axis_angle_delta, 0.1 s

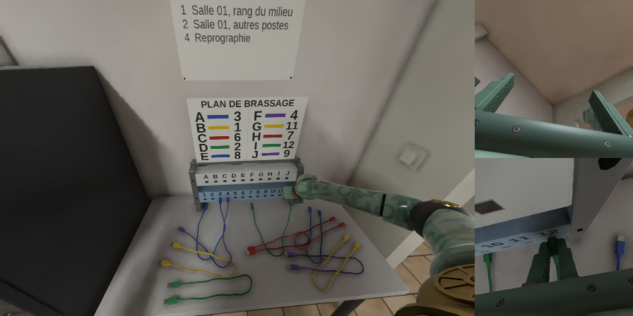R 511 -488 915, 54 -20 -81, -36 -93 0, 13. L 217 349 1302, 0 -14 99, -90 -44 -6, 110. Base. Head -25 32. Camera 122 -37 1467, 77 -36 -53, -42 -91 0

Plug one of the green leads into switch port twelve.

right position: 0.9 -0.4 0.1; rotation: -0.37 -0.92 -0.10 1.0; gripper: 0.0
left position: 0.2 -0.1 0.0; rotation: 0.28 0.96 -0.02 0.1
base: 0.0 0.0 0.0
